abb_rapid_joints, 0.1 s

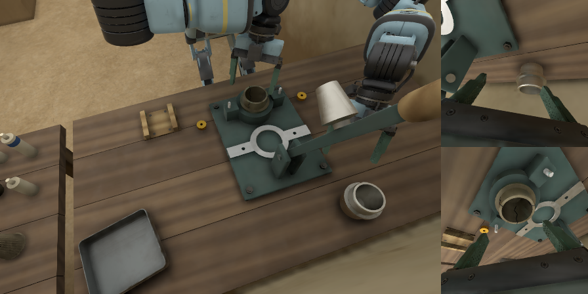R joints 140 17 -97 119 -93 98 -41, 439 -67 122, 32 -24 -92, 63 78 1, 101. L joints 114 27 -75 81 66 -65 23, 702 86 99, 51 -32 -80, 52 85 -1, 101. Torso joints 307. Base. Camera 854 -270 602, -47 11 -88, 30 95 -4
T_ROB_R: MoveAbsJ [139.7,17.3,-96.7,118.9,-93.2,98.2,-41.3], vmax, fine, tool0;
T_ROB_R: g_MoveTo 101.1;
T_ROB_L: MoveAbsJ [113.7,26.6,-74.7,81.0,66.1,-64.9,22.9], vmax, fine, tool0;
T_ROB_L: g_MoveTo 101.0;
Set_torso [307.0];
Set_base [0.0,0.0,0.0];

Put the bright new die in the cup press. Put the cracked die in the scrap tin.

T_ROB_R: MoveAbsJ [142.3,12.8,-96.9,124.3,-95.7,98.1,-42.3], vmax, fine, tool0;
T_ROB_L: MoveAbsJ [112.0,25.4,-75.8,81.1,50.0,-60.7,41.0], vmax, fine, tool0;
Set_torso [307.9];
Set_base [-0.1,0.1,0.0];
